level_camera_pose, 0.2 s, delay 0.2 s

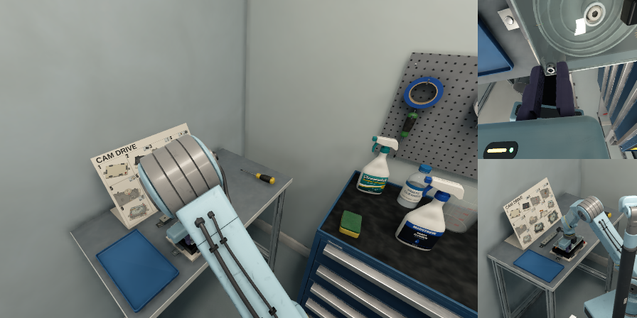R -153 609 478, 0 100 0, 65 0 76, 17. Base. Camera 682, 0 53 85, 100 0 0
R462652369500600500565500576017 B500500500

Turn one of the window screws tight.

R460652370500600500479500598017
